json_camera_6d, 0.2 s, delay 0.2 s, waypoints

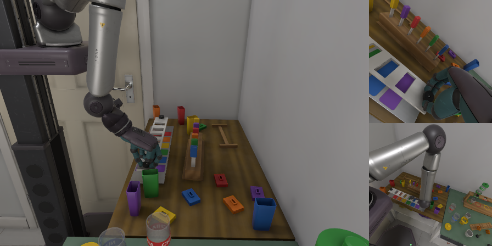R -121 125 736, -1 91 43, 100 -2 7, 17, tips 15 31 124, 24 62 125, 5 63 125, -10 41 57, -21 40 52. Camera 493, 1 -91 -42
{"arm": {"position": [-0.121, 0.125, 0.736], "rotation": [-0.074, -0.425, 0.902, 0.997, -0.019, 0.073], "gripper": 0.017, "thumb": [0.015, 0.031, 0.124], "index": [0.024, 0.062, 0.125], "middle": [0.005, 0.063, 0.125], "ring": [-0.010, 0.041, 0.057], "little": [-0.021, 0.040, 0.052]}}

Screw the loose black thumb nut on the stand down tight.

{"arm": {"position": [-0.120, 0.125, 0.737], "rotation": [0.737, -0.275, 0.618, 0.676, 0.313, -0.667], "gripper": 0.002, "thumb": [0.017, 0.051, 0.118], "index": [0.023, 0.053, 0.122], "middle": [0.006, 0.055, 0.121], "ring": [-0.010, 0.042, 0.056], "little": [-0.021, 0.040, 0.052]}}
